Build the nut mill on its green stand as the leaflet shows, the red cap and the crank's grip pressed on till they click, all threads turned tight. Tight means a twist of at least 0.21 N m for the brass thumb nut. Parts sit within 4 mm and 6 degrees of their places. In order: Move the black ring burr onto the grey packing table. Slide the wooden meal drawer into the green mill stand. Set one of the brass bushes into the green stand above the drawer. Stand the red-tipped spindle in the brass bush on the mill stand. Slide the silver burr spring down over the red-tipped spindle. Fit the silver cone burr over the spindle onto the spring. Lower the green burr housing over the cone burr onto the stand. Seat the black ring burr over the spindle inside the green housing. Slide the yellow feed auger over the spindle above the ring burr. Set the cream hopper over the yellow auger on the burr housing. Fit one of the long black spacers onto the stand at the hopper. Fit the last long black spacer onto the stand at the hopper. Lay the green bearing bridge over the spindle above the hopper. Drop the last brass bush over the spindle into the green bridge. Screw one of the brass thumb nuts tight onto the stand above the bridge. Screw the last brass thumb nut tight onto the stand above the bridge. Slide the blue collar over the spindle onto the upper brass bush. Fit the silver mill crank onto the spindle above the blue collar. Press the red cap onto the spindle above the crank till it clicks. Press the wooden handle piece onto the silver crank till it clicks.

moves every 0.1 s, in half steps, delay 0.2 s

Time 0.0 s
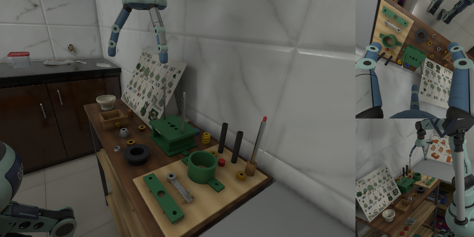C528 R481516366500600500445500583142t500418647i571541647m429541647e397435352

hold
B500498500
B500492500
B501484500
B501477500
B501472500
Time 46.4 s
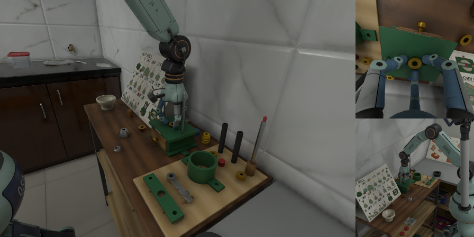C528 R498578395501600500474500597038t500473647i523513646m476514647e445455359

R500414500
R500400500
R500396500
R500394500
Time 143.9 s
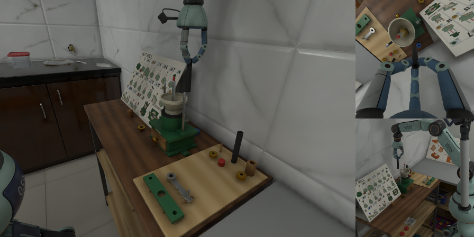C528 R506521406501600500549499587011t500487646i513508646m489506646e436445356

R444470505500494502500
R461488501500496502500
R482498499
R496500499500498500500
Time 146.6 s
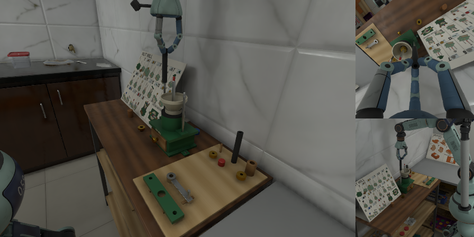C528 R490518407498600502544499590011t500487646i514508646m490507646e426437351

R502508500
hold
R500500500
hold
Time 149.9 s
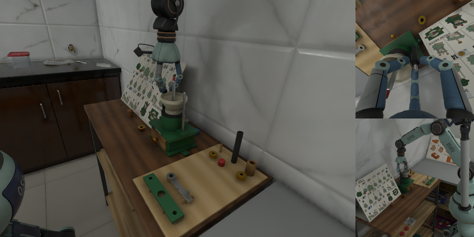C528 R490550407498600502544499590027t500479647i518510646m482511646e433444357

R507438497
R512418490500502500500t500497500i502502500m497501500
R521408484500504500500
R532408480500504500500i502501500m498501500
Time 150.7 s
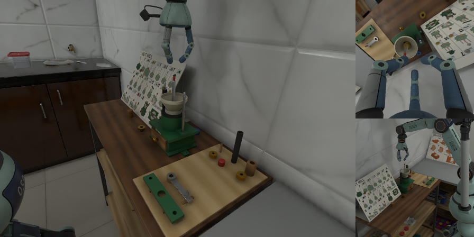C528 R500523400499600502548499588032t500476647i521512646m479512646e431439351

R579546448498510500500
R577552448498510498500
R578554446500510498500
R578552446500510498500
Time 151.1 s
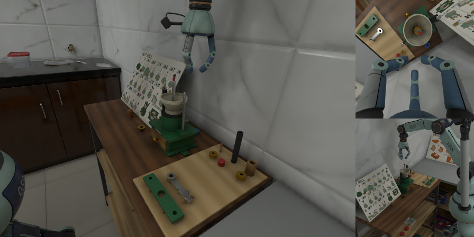C528 R517531388499600501554500584032t500476647i521512646m479512646e443447350

R580552446498510498500
R577552448498510498500
R577554448498510498500
R575554449498510498500
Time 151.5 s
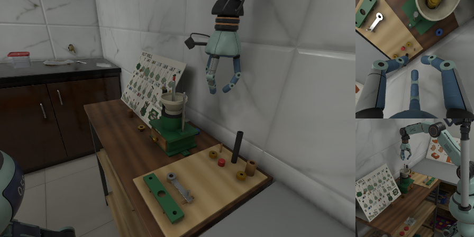C528 R534543377499600501560500580032t500476647i521512646m479512646e455458347

R563560459498510498500
R547564470
R523552484
R507536495500502498500
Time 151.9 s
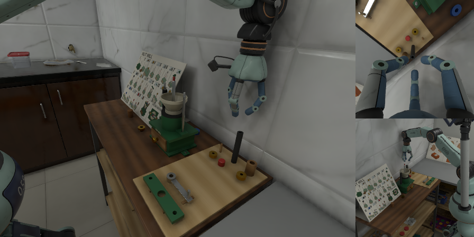C528 R547556367499600500565500576032t500476647i521512646m479512646e466473344

R500518500
hold
hold
R500500500
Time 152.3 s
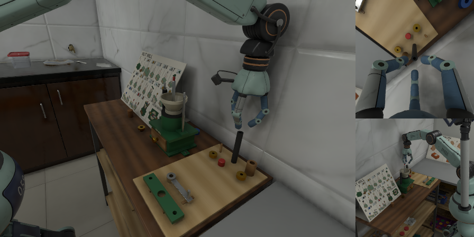C528 R548561367500600500566500575032t500476647i521512646m479512646e467475344

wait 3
R502510500
R502522498
R502532498
R502536498
R502532500
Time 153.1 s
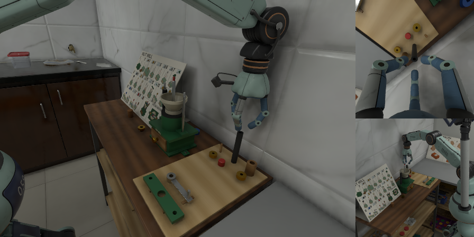C528 R549564366500600500566500575032t500476647i521512646m479512646e468477344

R500522500t500505500i496498500m504498500
R500510500
R500502500t500505500i496498500m504498500
R500500500t500505500i496498500m504498500
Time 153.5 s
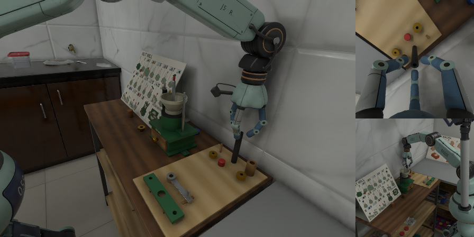C528 R549570366500600500566500575028t500479647i519511647m481511647e469479345

Rt500505500i496498500m504498500
Rt500505500i496498500m504498500
Rt500505500i496497500m504497500
Rt500501500i500499500m504497500
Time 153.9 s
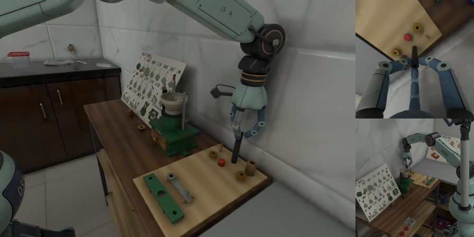C528 R549570366500600500566500575017t500485647i515509647m485509647e469479345

Rt500504498i495497498m504497498
Rt500510495i488493493m511494493
Rt500514492i482490489m516491489
Rt500511495i486492492m512493493
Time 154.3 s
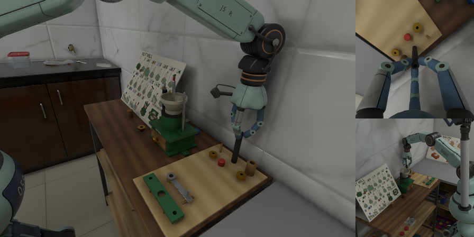C528 R549570366500600500566500575014t500486647i514508647m487507647e469479345

Rt500510495
Ri486491492
Ri485491491m512494493
hold
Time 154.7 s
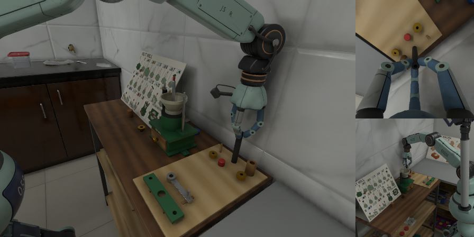C528 R549570366500600500566500575012t500487646i513508647m488507646e469479345

Rt500511494m513494492
R500496500i484491490
R500484500t500512494m514493492
R500466500i483490490
R496442501t500512494
R487424504i483489489m515492491
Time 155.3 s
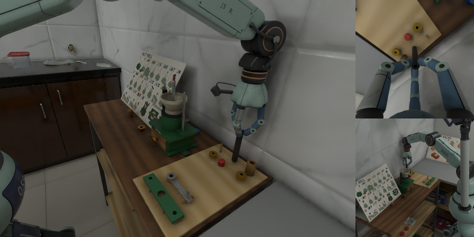C528 R549566366500600500566499575012t500488646i513508646m488507646e468478344

R465418514
R443422521
R432422527t500514493i481489488m517492490
R430424525
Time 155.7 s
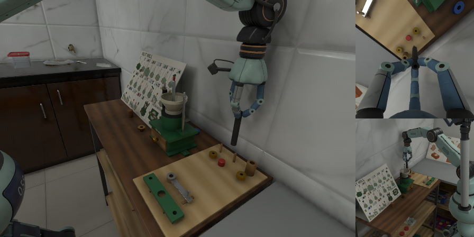C528 R542549369501600500566499575012t500488646i513508646m488507646e461464345

R430424525
R430424525
R430424527
R430424527
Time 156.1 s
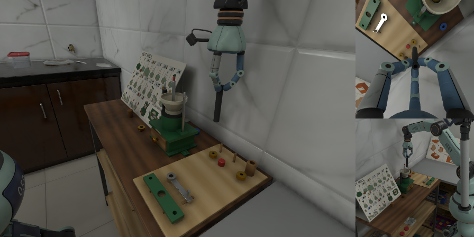C528 R527533375501600500566499575011t500488646i513508646m489507646e447449345

R436430526
R445438522
R459454514
R474470509
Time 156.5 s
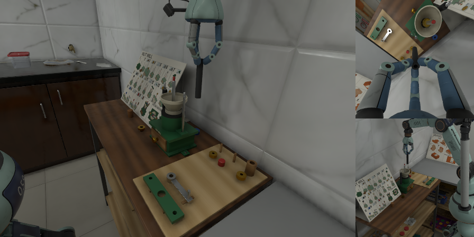C528 R513518380501600500566499575011t500488646i513508646m489507646e434439344

R487488506
hold
R502500500500498502500
hold
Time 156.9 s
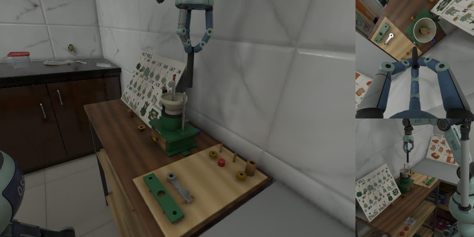C528 R509514382500600500566500575011t500488646i513508646m489507646e431437344

hold
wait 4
R498502500
R494504499502500500500
R492506500
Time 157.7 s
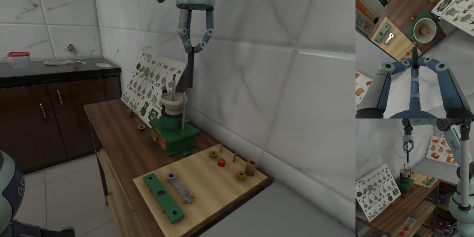C528 R509514382500600500565500576011t500488646i513508646m489507646e432437344

R492508500502500502500
R492508500
R492508500502500502500
R492508500
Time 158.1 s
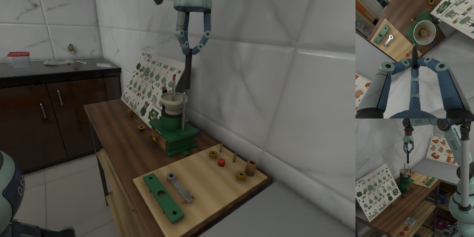C528 R507516382499600501565500576011t500488646i513508646m489507646e431437344

R496510499
R500508500
R500506500
R500506500
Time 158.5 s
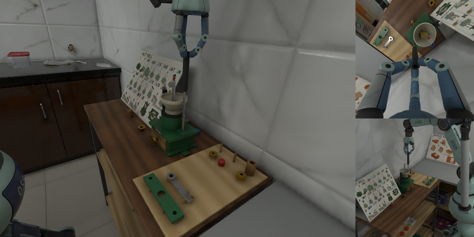C528 R506517382498600502565500576011t500488646i513508646m489507646e431437344

hold
R500504500
R500508500
R500510500
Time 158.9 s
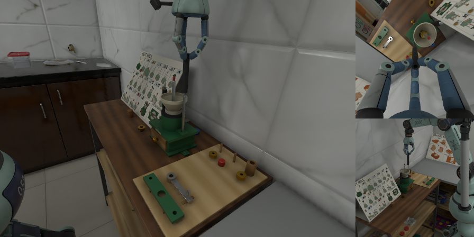C528 R506518382498600502565500576011t500488646i513508646m489507646e431437344

R500510500
Rt501513492i481488487m517493490
hold
Rt501513493
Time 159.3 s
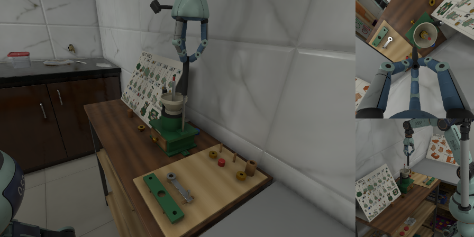C528 R506520382498600502565500576011t500488646i513508646m489507646e431437344

hold
R500504500
R500516500
R500534500
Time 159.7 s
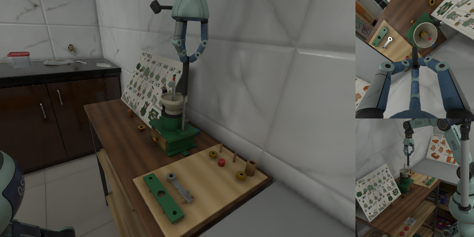C528 R506520382498600502565500576011t500488646i514507646m489508645e431437344

R500554500t501513493i480489487m516492491
R500568500
R500574500t501513493
R500574500t501513493
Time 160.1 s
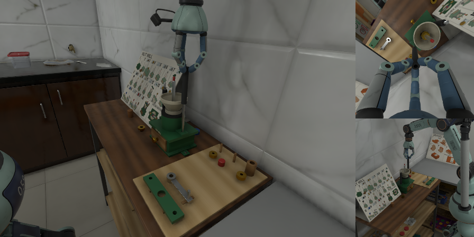C528 R506531382498600502565500576011t500488646i513507646m489507645e434439345

R500572500t501513493
R500562500t501513493m515492491
R500544500t501513493
R500526500t501508496i487493493m510495495
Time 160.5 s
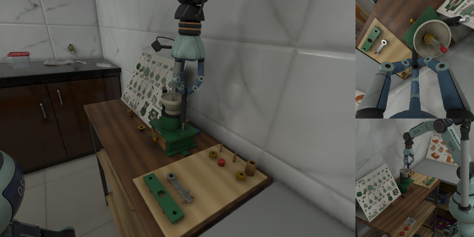C528 R506546382498600502565500576011t500488646i513508646m489507646e438443347

R498510500t500501499i498499499m502499499
Rt500498500i501501500m499501500
R500500500t500496500i503502500m497502500
Rt500494500i505503500m495503500
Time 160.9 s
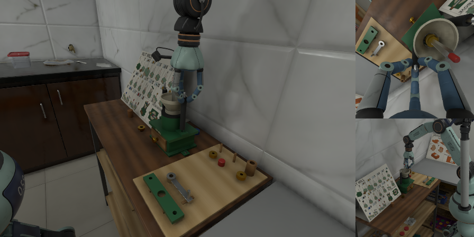C528 R506550382498600502565500576015t500486646i515508647m488508646e439444348

Rt500494500m494503500
Ri502501500m496502501
hold
hold
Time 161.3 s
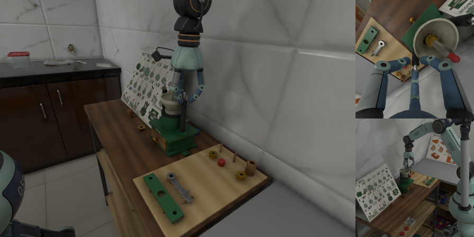C528 R506550382498600502565500576028t500478647i519511647m482511647e440444348

Rt500499501
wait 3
R500482500
R500462498
R497440493
R495432483500502500500t500495500i504503500m495502500
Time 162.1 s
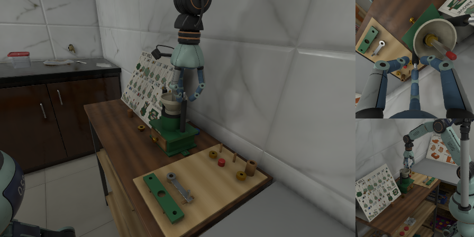C528 R506544382498600502565500576028t500478647i519511647m482511647e438442347

R489454453500508500500t500487500i511507500m488506500
R484488424498512500500
R482528413498514500500
R482560417498512500500
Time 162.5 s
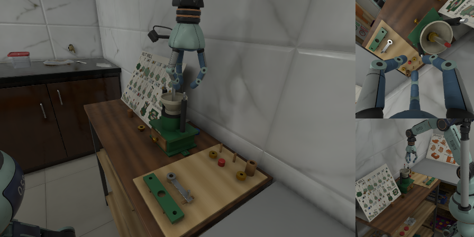C528 R504537372499600502569499572048t500468647i527516647m473516647e432437342

R481578419498512500500
R482580423498512500500
R482580423498512500500
R482582423498510500500
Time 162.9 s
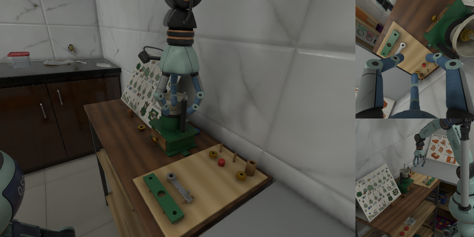C528 R499554352499600501576500565054t500465647i530518647m470517647e433436337

R482582423498512500500
R482582425498512500500
R485578432498510500500
R487574442498508498500
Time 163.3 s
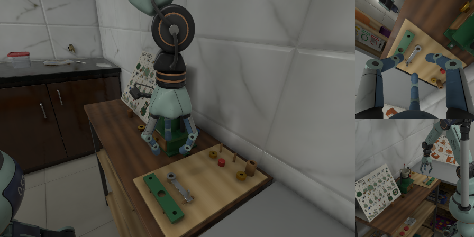C528 R495570338499600501581500559054t500465647i530518647m470517647e440440333

R492558466
R496542487500502500500
R498522498
R500506500
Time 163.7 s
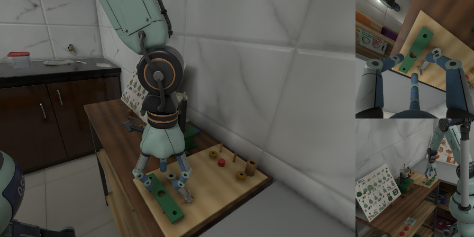C528 R493583330500600501583500556054t500465647i530518647m470517647e448446330

hold
hold
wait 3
R504510501
R506522501
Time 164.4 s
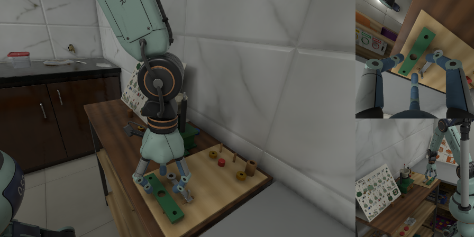C528 R493584330500600500583500555054t500465647i530518647m470517647e449446330

R504532501
R502536500
R500530500
R500522500t500506500i496497500m505497500
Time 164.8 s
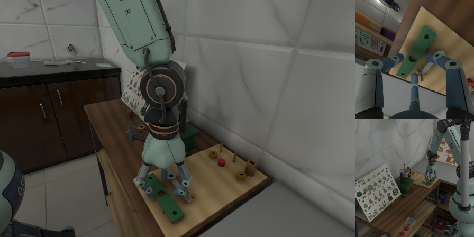C528 R494589330500600500583500556054t500465647i530518647m470517647e453451330

R500512500
Rt500506500i496497500m505497500
R500500500498500500500t500501500i495497500m502499500
Rm500500499
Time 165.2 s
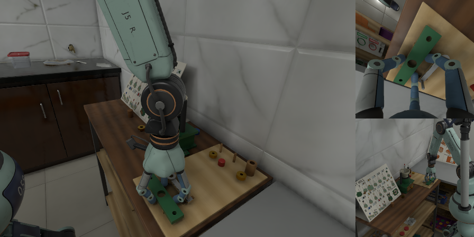C528 R494593330500600500583500555046t500470647i527516647m473515647e455453331

Ri495496499
Rt500501499i495496499
Rt500505498i497497498m503498499
Rt500509497i494496497m508495498
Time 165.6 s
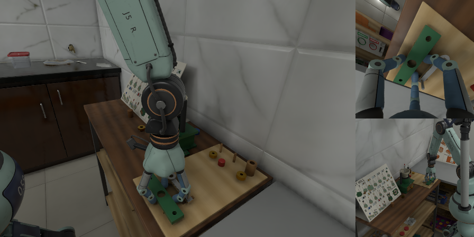C528 R494593330500600500583500555043t500469647i523514647m474516646e455453331

Rt500512496i491494496m511493496
Ri492493497
Ri494492497m505494498
Rt500510497m502494499
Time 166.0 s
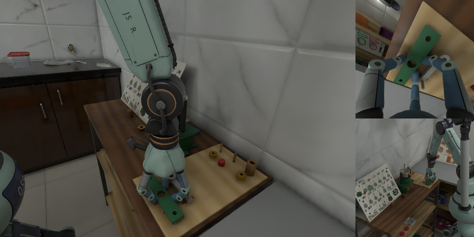C528 R494593330500600500583500555036t500471647i519514645m480514645e455453331

Ri497491498m501493499
hold
R500498500
R500484500i498491497
R499466504
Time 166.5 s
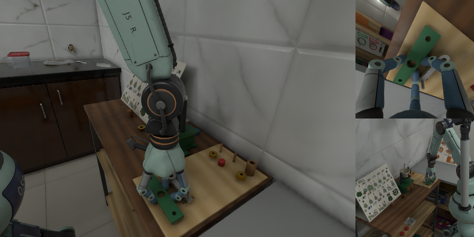C528 R494592330500600500583500555035t500470647i518513645m480513645e455453331

R501444516
R504428533i499491498m500493499
R505418548
R505414556
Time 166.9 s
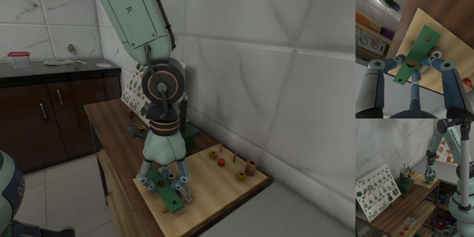C528 R495582333500600500583500555035t500470647i518513645m480513645e448446332

R507412558
R507412556
R507414558
R507414558t500512496i499492499m499493499
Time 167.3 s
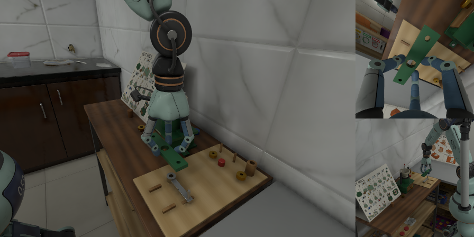C528 R496563346500600499583500555035t500469647i519512645m480513645e436438335

R507414558
R507414558
R507414558i493495496m506496497
R506418562
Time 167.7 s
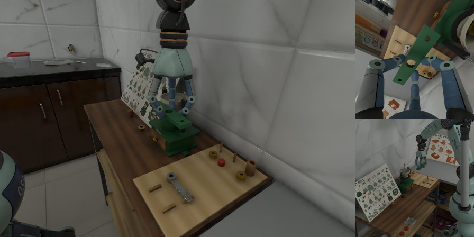C528 R498544358500600499583500555035t500469647i519512646m480512645e428434337

R508434575
R510454587i497493498m503494498
R512478596
R511496600
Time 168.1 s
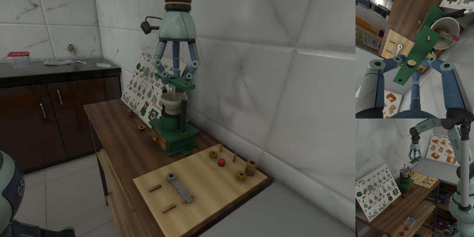C528 R500529374500600499583500555033t500470647i516514644m482514644e427434341

R510506594
R508512583
R507512560i498492498m502493499
R505508538
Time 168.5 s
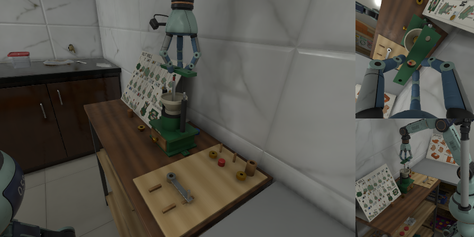C528 R502530394500600499583501555033t500470647i516513645m482514644e433440350

R503502517i496494497m503495498
hold
hold
R500500500502500500500
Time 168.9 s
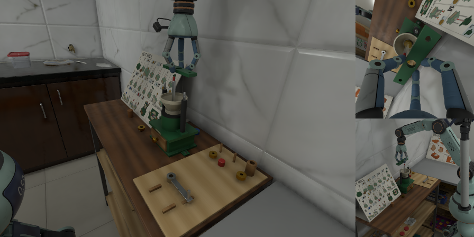C528 R503531400500600499583500555033t500470647i516513644m482513644e435442353

R500500500
hold
hold
hold
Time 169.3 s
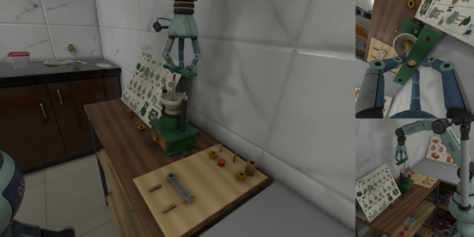C528 R503531400500600500583500555033t500470647i516513644m482513644e435442353

hold
R492502490498500502500
R485506483495498505500
R483514482493498505500
R488524488495500503500
R493532493
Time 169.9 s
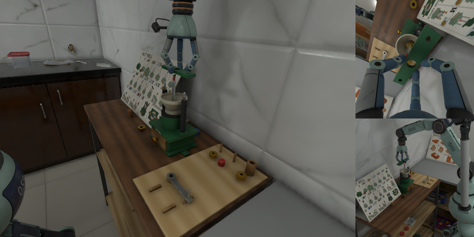C528 R501532397498600498583503556033t500470647i516513644m482513644e434442352

R499536496
R500534500
R500526500
R500512500
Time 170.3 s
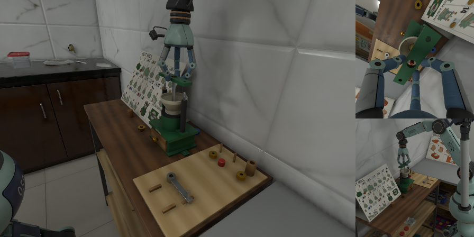C528 R500540396497600496583505556033t500470647i516513644m482513644e436443353

hold
hold
hold
R500502502
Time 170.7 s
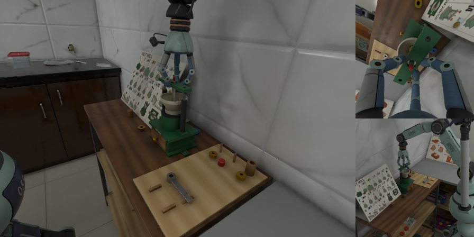C528 R500542396497600496583505556033t500470647i516513644m482513644e436444354

R500504502
R500504500i497493498
R500504498
R500504500
R500504500
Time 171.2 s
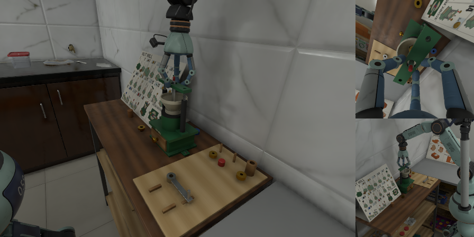C528 R500543396497600496583505556033t500470647i516513644m483514644e436444354

R500506500
R500510500
R500510500
R500510500
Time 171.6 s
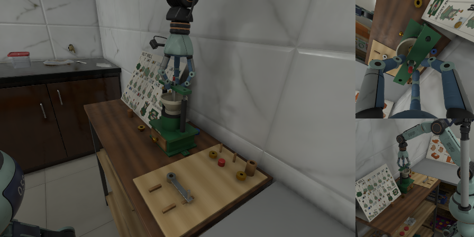C528 R500544396497600496583505556033t500470647i516513644m483514644e437444354

R500510500
R500510500
R500510500
hold
